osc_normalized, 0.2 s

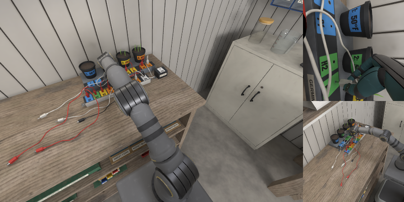R 719 -33 75, 23 -54 -81, 94 35 4, 1, tips 13 28 104, 13 47 105, 6 38 53. Base. Head -30 49. Camera 8 119 570, 57 -34 -75, -51 -86 0

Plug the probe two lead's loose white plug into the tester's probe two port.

[-0.002, 0.004, -0.011, 0.000, 0.000, 0.000, 1.00, 0.000, 0.000, 0.000, 0.000, 0.000, 0.000, 0.000, 0.000, 0.000, 0.000, 0.000, 0.000, 0.000, 0.000]
